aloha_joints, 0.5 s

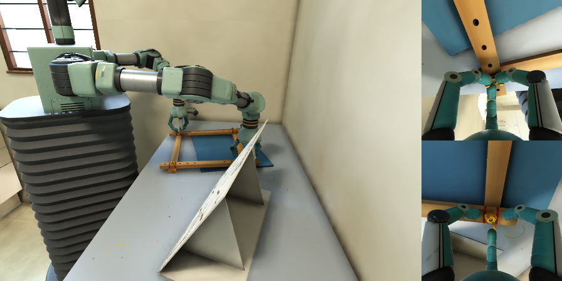R joints 91 34 -116 61 -100 80 -134, 613 -318 38, 0 0 -100, 71 -71 0, 42, tips 0 -29 133, 25 15 132, -25 15 133. L joints 92 26 -115 105 -117 79 -39, 459 110 29, -1 1 -100, -10 -99 -1, 10, tips 0 15 131, 8 -5 130, -12 -7 132. Torso joints 381. Base. Camera 131 -1026 500, 38 83 -41, 91 -40 1
[1.603, 0.450, -2.013, 1.828, -2.042, 1.376, -0.677, 0.07, 0.000, 0.015, 0.131, 0.008, -0.005, 0.130, -0.012, -0.007, 0.132, 1.580, 0.588, -2.023, 1.059, -1.738, 1.404, -2.334, 0.30, 0.000, -0.029, 0.133, 0.025, 0.015, 0.132, -0.025, 0.015, 0.133, 0.381, 0.000, 0.000, 0.000]

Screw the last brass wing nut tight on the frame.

[1.602, 0.450, -2.013, 1.827, -2.042, 1.375, -0.674, 0.00, 0.000, 0.008, 0.127, -0.001, -0.009, 0.126, -0.001, 0.006, 0.120, 1.580, 0.588, -2.024, 1.058, -1.737, 1.405, -2.339, 0.22, 0.000, -0.023, 0.133, 0.021, 0.013, 0.132, -0.021, 0.012, 0.133, 0.381, 0.000, 0.000, 0.001]
